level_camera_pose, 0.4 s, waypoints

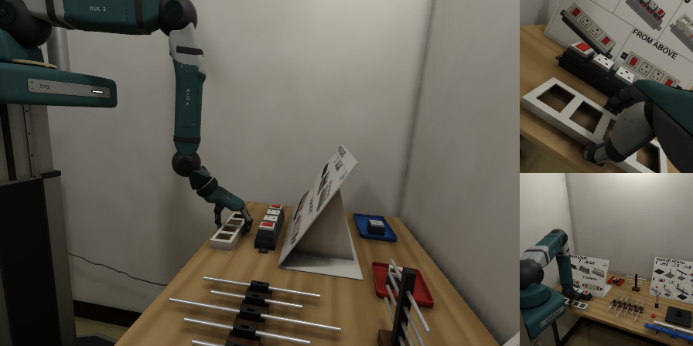R -66 335 795, 5 97 25, 98 0 -18, 60, tips 15 8 125, 21 84 125, 4 84 125. Base. Camera 1115, 1 21 98, 100 -5 0
R484584449505597525598500482060t500500500i500500500m500500500 B500500500

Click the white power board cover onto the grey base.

R484584449505597525598500482037t502537493i500474496m500484497
